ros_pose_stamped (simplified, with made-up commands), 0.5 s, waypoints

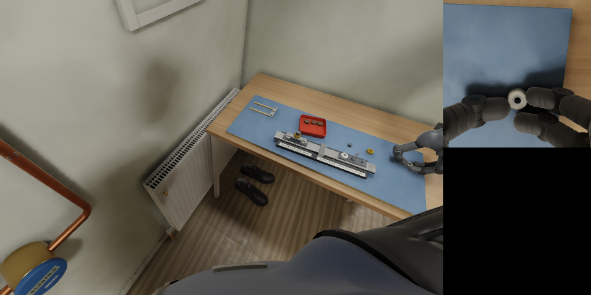R 325 -783 17, 0 0 -100, -74 -67 0, 9, tips 0 -19 158, 15 18 160, -15 7 159. Base. Camera 138 -16 606, 60 -17 -78, -26 -96 1
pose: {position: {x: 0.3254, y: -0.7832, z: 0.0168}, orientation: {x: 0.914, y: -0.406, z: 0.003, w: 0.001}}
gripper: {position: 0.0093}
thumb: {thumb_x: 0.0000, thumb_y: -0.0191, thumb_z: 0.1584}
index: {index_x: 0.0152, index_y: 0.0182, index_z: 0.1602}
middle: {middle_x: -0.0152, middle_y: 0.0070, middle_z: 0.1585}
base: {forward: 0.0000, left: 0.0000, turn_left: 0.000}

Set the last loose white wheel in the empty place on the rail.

pose: {position: {x: 0.3288, y: -0.7665, z: 0.0694}, orientation: {x: 0.934, y: -0.358, z: 0.002, w: -0.002}}
gripper: {position: 0.0000}
thumb: {thumb_x: 0.0000, thumb_y: -0.0161, thumb_z: 0.1566}
index: {index_x: 0.0152, index_y: 0.0138, index_z: 0.1590}
middle: {middle_x: -0.0152, middle_y: 0.0071, middle_z: 0.1585}
